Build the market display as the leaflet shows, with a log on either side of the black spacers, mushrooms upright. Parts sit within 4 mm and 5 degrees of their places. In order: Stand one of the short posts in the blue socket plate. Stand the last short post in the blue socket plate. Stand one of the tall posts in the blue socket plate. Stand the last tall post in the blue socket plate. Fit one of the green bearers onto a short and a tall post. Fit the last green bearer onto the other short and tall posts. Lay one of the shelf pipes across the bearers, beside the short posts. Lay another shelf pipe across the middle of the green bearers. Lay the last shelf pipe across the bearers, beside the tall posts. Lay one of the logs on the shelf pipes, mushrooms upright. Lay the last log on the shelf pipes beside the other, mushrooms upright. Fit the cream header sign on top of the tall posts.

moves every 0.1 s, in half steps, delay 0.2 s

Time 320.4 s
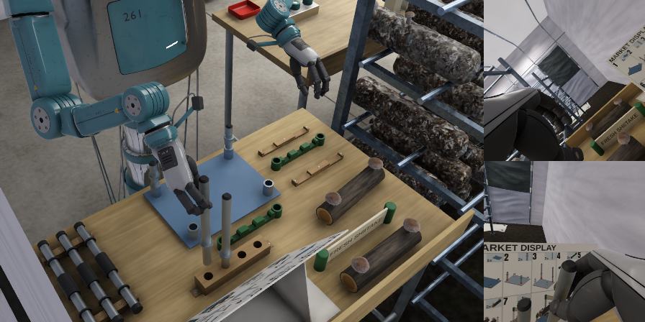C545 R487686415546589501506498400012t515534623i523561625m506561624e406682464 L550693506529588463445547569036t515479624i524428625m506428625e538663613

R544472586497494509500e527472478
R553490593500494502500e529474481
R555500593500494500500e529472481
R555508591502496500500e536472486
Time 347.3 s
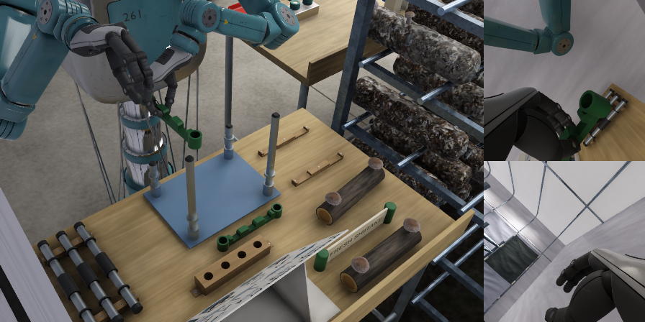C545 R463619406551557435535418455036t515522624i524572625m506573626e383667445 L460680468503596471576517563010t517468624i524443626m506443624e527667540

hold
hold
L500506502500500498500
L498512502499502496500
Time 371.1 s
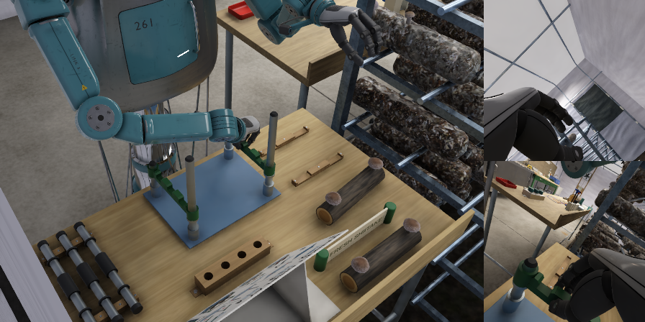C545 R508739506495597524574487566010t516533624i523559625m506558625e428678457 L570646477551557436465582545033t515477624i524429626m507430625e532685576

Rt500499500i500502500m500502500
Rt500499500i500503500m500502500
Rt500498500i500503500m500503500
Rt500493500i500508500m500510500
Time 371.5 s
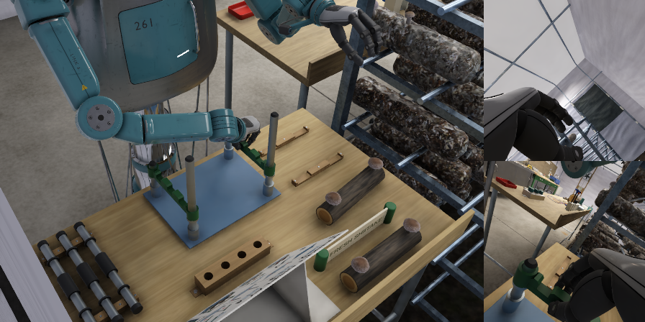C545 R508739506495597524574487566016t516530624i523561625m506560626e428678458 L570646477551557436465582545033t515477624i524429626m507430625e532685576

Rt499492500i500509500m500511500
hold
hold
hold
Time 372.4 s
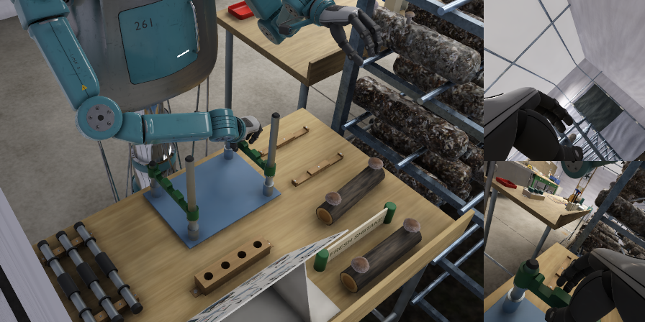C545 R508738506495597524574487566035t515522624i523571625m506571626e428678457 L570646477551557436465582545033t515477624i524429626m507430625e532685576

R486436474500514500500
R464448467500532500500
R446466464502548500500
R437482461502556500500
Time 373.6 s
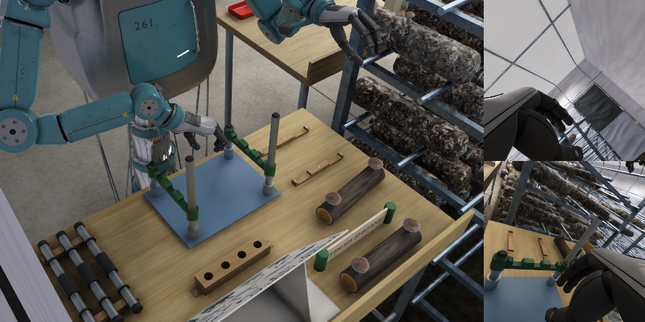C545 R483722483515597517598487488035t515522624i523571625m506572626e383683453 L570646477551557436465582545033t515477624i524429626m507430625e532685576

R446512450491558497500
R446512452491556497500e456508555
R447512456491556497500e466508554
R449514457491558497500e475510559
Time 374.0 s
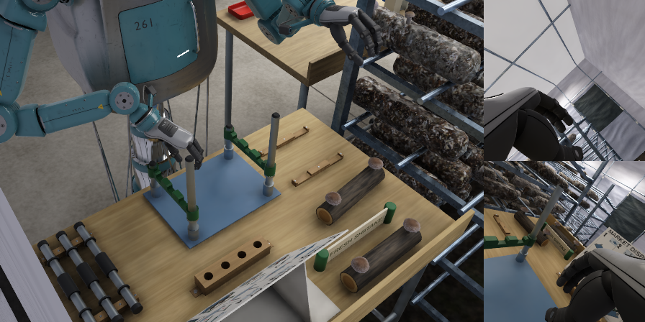C545 R471724471520598504585484449035t515522624i523571625m506572626e369685465 L570646477551557436465582545033t515477624i524429626m507430625e532685576

R449514459491558497500e483512561
R449514461491558497500e489512560
R451516461491558495500e499514559
R453518461491558495500e507516556
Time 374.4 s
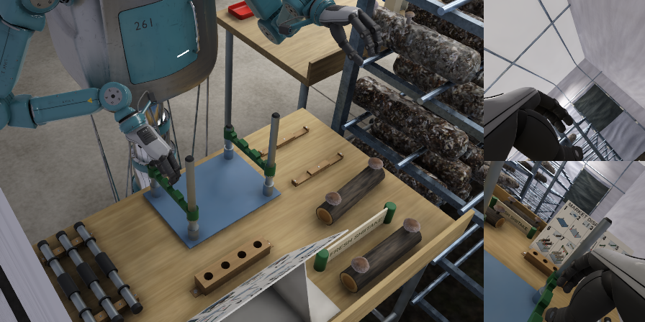C545 R460726461522597490557479420035t515522624i523571625m506572626e362686476 L570646477551557436465582545033t515477624i524429626m507430625e532685576

R456520462493558497500e516516550
R457520460493558497500
R461520458493558497500
R461524458495556497500
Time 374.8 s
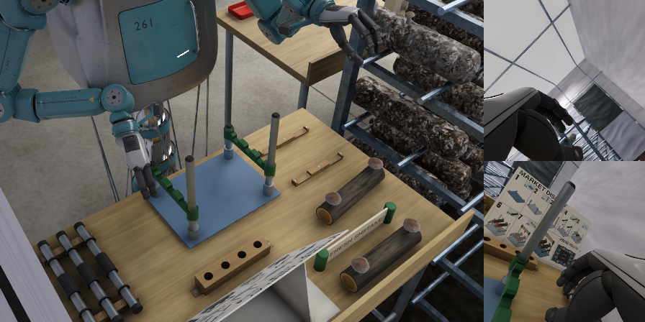C545 R450729452518595476518473406035t515522624i523571625m506572626e363689487 L570646477551557436465582545033t515477624i524429626m507430625e532685576

R463524457496556499500
R465524455496558499500e551520518
R467526455494558499500e558520509
R466528453494558499500e561516503
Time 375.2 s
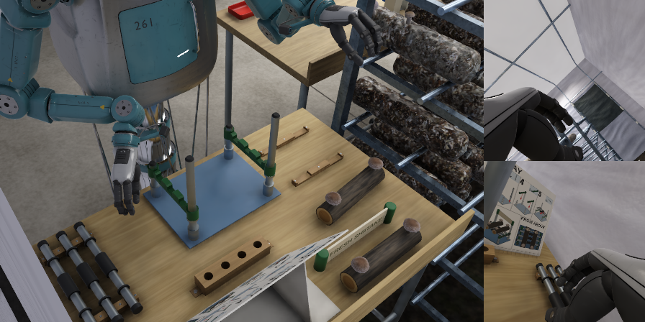C545 R441733443508594467478469407035t515522624i523571625m506572626e370693495 L570646477551557436465582545033t515477624i524429626m507430625e532685576

R468528452496556499500
R471528454496552499500
R476530461496542499500
R483532470498526498500
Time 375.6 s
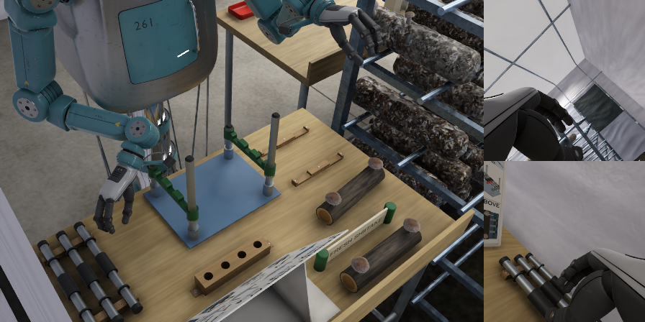C545 R433739432494593463441467426035t515522624i523571625m506572626e383696496 L570646477551557436465582545033t515477624i524429626m507430625e532685576

R491524481500512500500
R497512492500504500500
hold
hold
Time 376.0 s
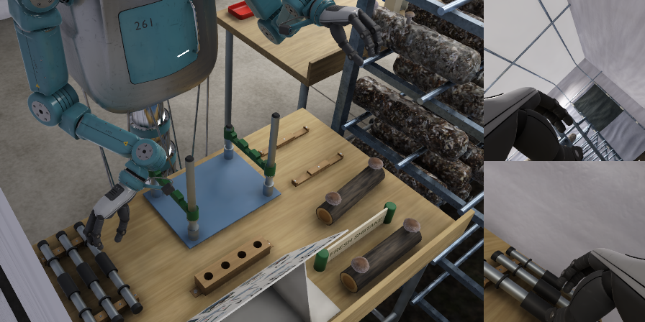C545 R429745426487592463426466442035t515522624i523571625m506572626e391697494 L570646477551557436465582545033t515477624i524429626m507430625e532685576

hold
R495520493
R491542483
R493552479
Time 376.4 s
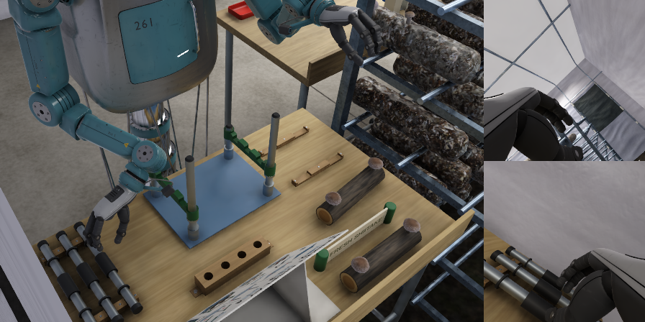C545 R429746426487592463426466442035t515522624i523571625m506572626e391697494 L570646477551557436465582545033t515477624i524429626m507430625e532685576

R493552479
R495542483
R496530488
R499514494
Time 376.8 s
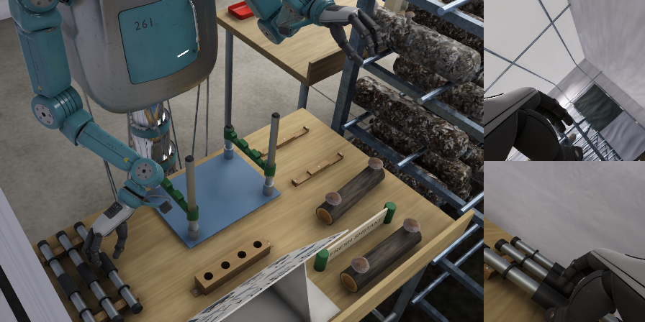C545 R427757421487592463426466442035t515522624i523571625m506572626e393697491 L570646477551557436465582545033t515477624i524429626m507430625e532685576

hold
R500500500
hold
Rt500504500i500498500m500496499
Rt500506500i500496500m500494499
Rm500495500
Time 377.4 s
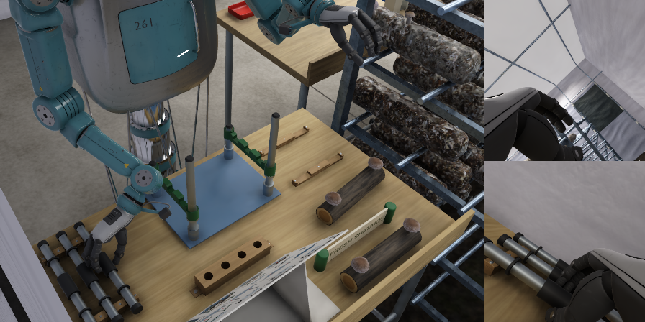C545 R427759420487592463426466442034t515522624i523571625m506571626e395697490 L570646477551557436465582545033t515477624i524429626m507430625e532685576

Ri500496500m500500501
Rt500509498m500496499
Rt501518495i499494498m500492496
R500498500t502521493i499492497m500490495
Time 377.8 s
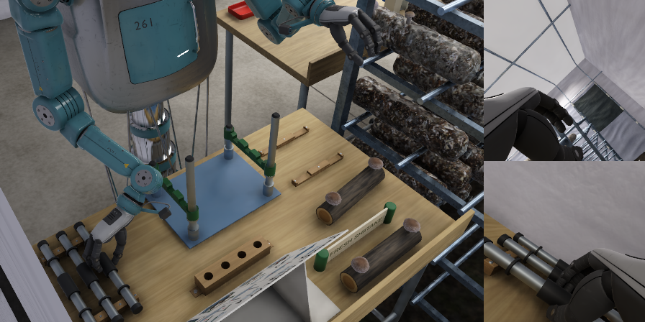C545 R427759420487592463426466442027t515526625i523568625m506568626e395697490 L570646477551557436465582545033t515477624i524429626m507430625e532685576

R500480500t501517495i499493498m499492497
R500458500t501517495i500492498m499491497e480500499
R498438500502498500500t501518495m499490497
R496426503504494499500
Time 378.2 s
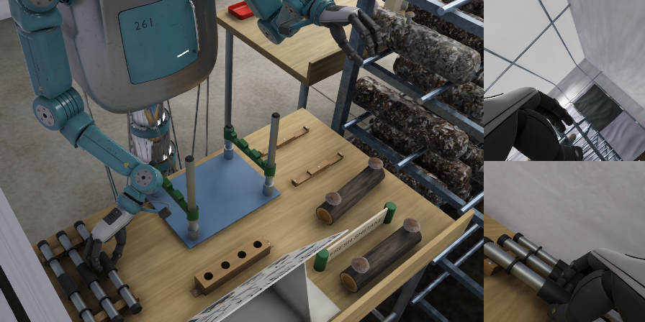C545 R427757420487592463426466442025t515528624i523568625m506567625e393697490 L570646477551557436465582545033t515477624i524429626m507430625e532685576

R487424508512488496500
R482430515519480493500t501516495m500491497
R481438519523476490500t501515496i499493499m500492497
R483446523523474490500t501514496i499494499
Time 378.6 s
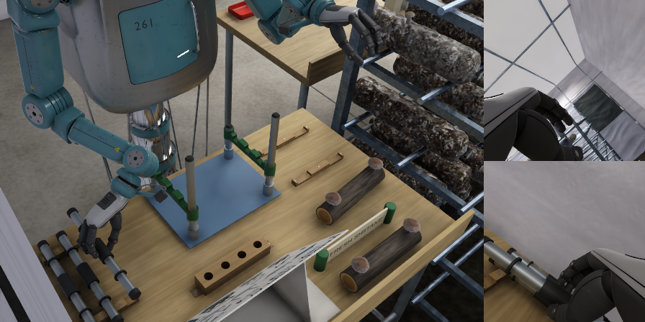C545 R426744421490594467429470437025t515528624i524567625m506567625e386697491 L570646477551557436465582545033t515477624i524429626m507430625e532685576

R490454524521470491500m500493498e439482497
R494460527519468491500t501513497e441480495
R498464529517470489500t501512497i499495499e447480498
R503470532515470490500
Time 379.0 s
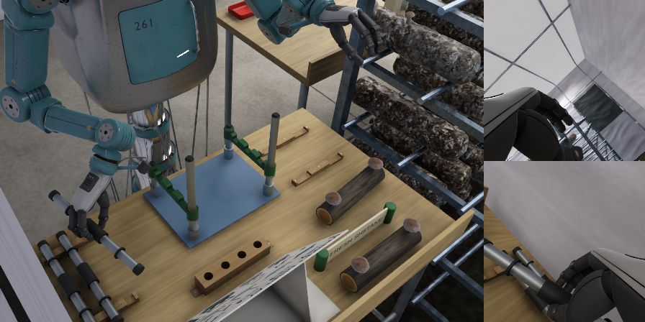C545 R423732427503599484444488418025t515527624i524567625m507567625e370693492 L570646477551557436465582545033t515477624i524429626m507430625e532685576

R509476533513468492500t501511498m499494498
R512480537513466492500i500496499
R516484538513466492500t501510498
R520486539511466490500m500495498
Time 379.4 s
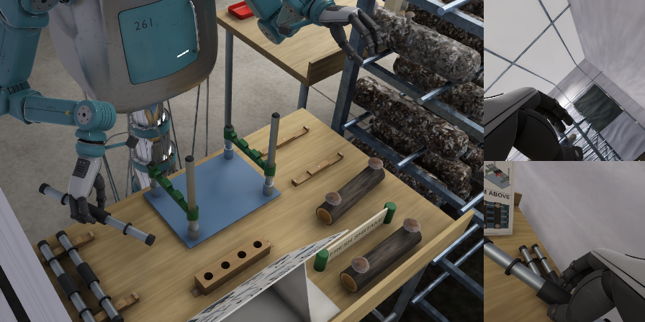C545 R424726435512599496464501407025t515527625i523567625m506567625e361689492 L570646477551557436465582545033t515477624i524429626m507430625e532685576

R523488541509466493500t501509498
R527490544509464493500t501508498i499497499e474482488
R531492546509464495500e481486483
R536492549511464494500t500508498m500496498e491492483
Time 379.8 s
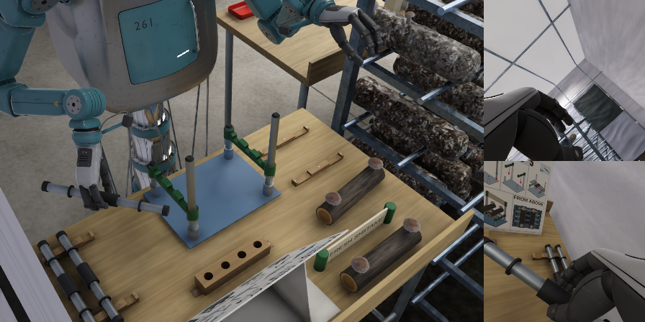C545 R428723443517598506486509401025t516527625i524567625m506567625e356686492 L570646477551557436465582545033t515477624i524429626m507430625e532685576

R540490550511466494500t500509497i500496499m500495498e502500486
R545490554510466496500t500511497i500495499e512506484
R552490559510464498500t501512497m500493498
R559490564510464498500t501515496i499493498m500492497
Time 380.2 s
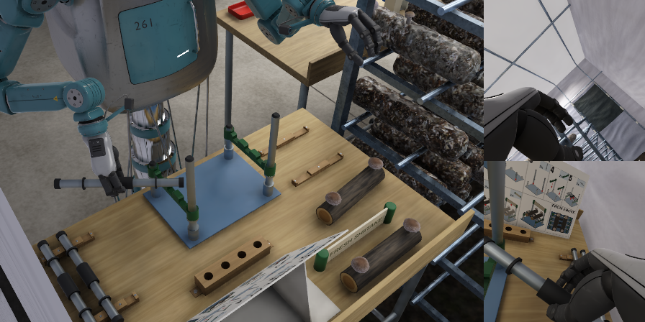C545 R435722453518597518512516402026t516527624i523568625m506567625e354684489 L570646477551557436465582545033t515477624i524429626m507430625e532685576

R567492566510464500500
R574494569510466502500
R578498569510468502500t501515496
R582502568510472502500
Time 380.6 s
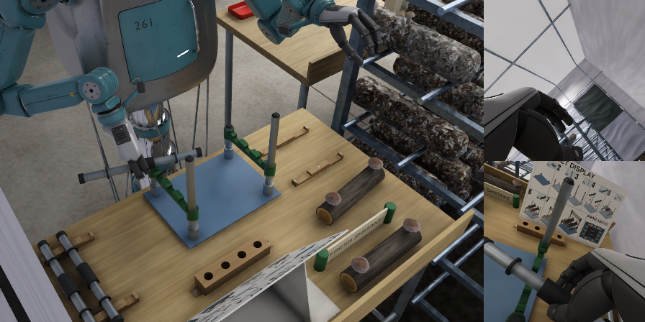C545 R447720467512595528537522410025t516527624i523567625m507567625e362689486 L570646477551557436465582545033t515477624i524429626m507430625e532685576

R585508564509476505500
R586514559507482505500e597520501
R583522552505488505500e589510484
R574530543505492505500e575504488
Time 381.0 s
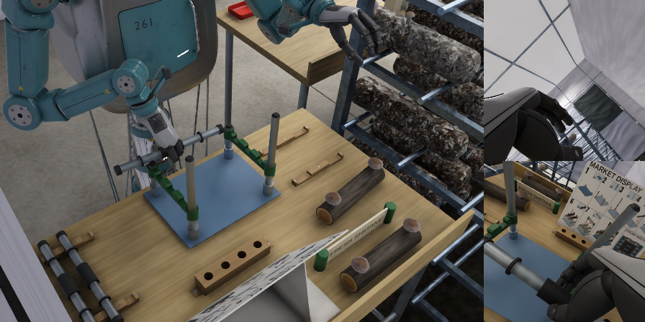C545 R464721482502593536555529422025t516527624i523567625m507567625e381695487 L570646477551557436465582545033t515477624i524429626m507430625e532685576

R549534527503496504500e544500499
R522532513
R507520503
hold
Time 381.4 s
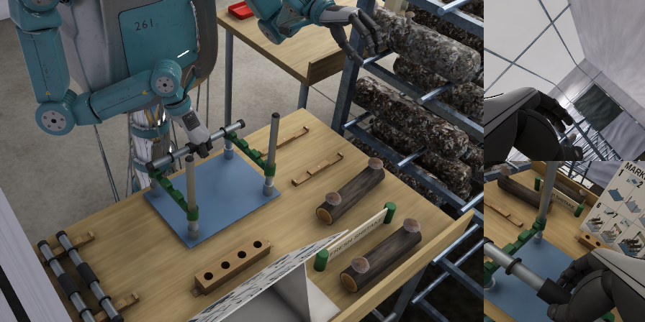C545 R479727491495592539559534426025t516527624i523567625m507567625e397697486 L570646477551557436465582545033t515477624i524429626m507430625e532685575

hold
hold
R498508498
R498520498502498500500
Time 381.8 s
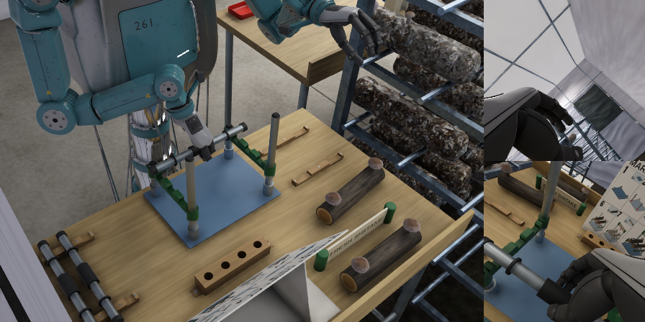C545 R480729492496592539559534426025t516527624i523567625m507567625e397697486 L570646477551557436465582545033t515477624i524429626m507430625e532685576

R498528500
R500528500
R500524500
R500516500
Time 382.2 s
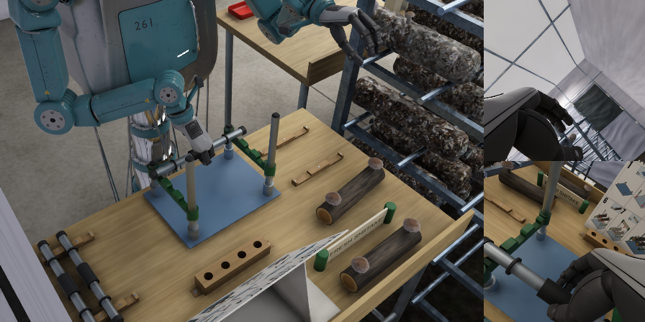C545 R479734492495592540559534427025t516527624i523567625m507567625e395697486 L570646477551557436465582545033t515477624i524429626m507430625e532685576

hold
R498502500
hold
hold
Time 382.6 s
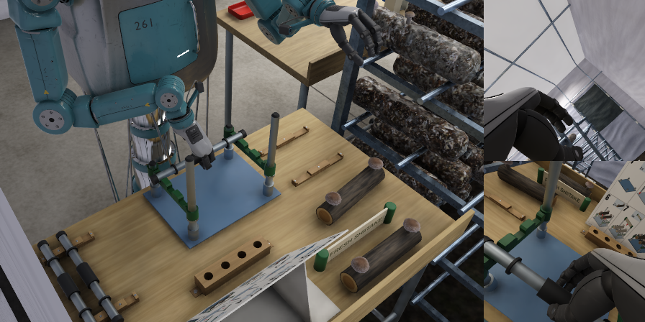C545 R480737491496592540559534427025t516527624i523567625m507567625e394697486 L570646477551557436465582545033t515477624i524429626m507430625e532685576

hold
R500500500t501512497i500495499m499493498
Rt500504499i500498499m500498499
Rt500499500i500501500m500501500
Rt500499500i500501500m500501500
Rt500498500i500502500m500502500
Rt500498500i500502500m500502500
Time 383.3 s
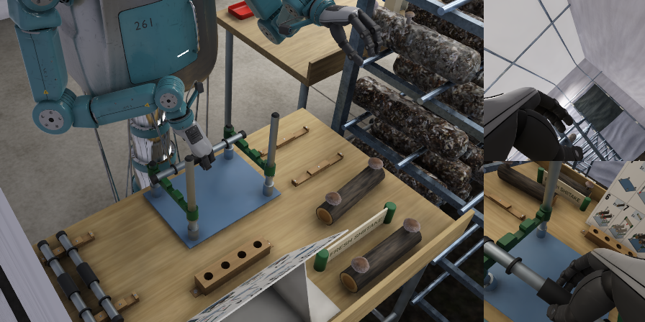C545 R479737491496592540559534427028t516526624i524569625m507569625e394697486 L570646477551557436465582545033t515477624i524429626m507430625e532685576

Rt500497500i500503500m500503500
Rt500497500i500502500
Rt500497500i500501500
hold
R500496500
R501480492
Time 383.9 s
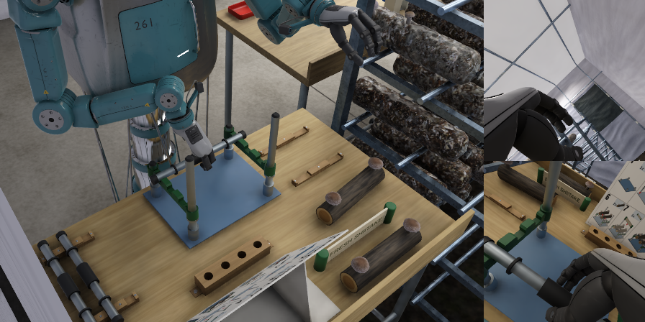C545 R479737491496592540559534427035t515522624i524572625m507572625e394697486 L570646477551557436465582545033t515477624i524429626m507430625e532685576

R501462484
R500444472498502500500e512496474
R494436460496508501500e511494464
R469454446488524502500e488496474
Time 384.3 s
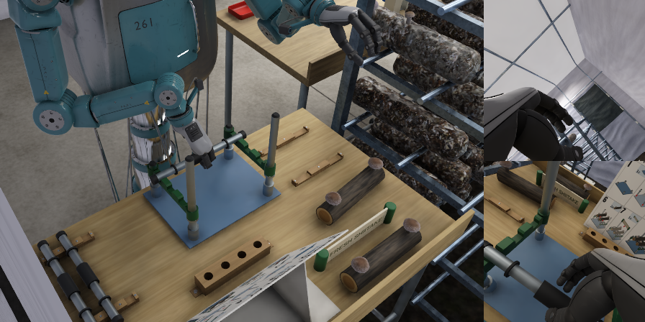C545 R479733490496592540559534427036t515522624i524572625m507572625e395697485 L570646477551557436465582545033t515477624i524429626m507430625e532685576

R445476434480538503500
R430492428476548504500
R428500426474552504500
R426508427472552504500
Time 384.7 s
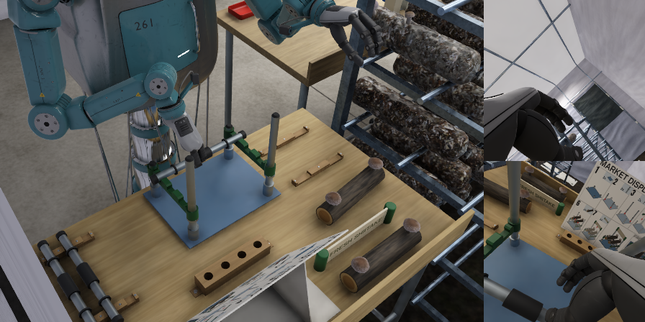C545 R474723479501595532546528416036t515521624i524572625m507572625e393696480 L570646477551557436465582545033t515477624i524429626m507430625e532685576

R428512426472552504500e452492503
R427516424472552504500
R427518424472552504500
R428524426472552504500
